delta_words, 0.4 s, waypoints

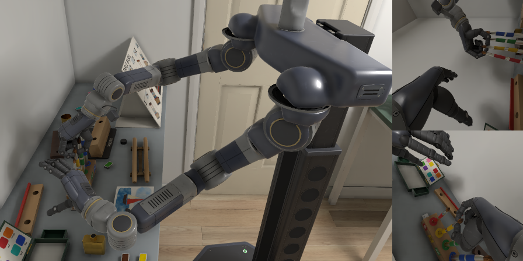R -326 643 812, -7 100 -4, -84 -8 -54, 0, tips 17 35 105, 21 55 108, 6 44 66, -10 40 59, -21 40 53. L -327 607 630, -92 34 17, 14 72 -68, 96, tips 15 12 123, 21 -106 124, 4 -106 125, -13 -107 122, -28 -104 102. Base. Camera 788, 4 54 84, 100 -7 0

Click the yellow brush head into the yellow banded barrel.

R left 2 down 19 away 1 tipaway 2 tipright 3t504520488i502480484m500501497r500501498l500500499 L left 1 down 1 tipaway 0i500500500m500500500 B500500500
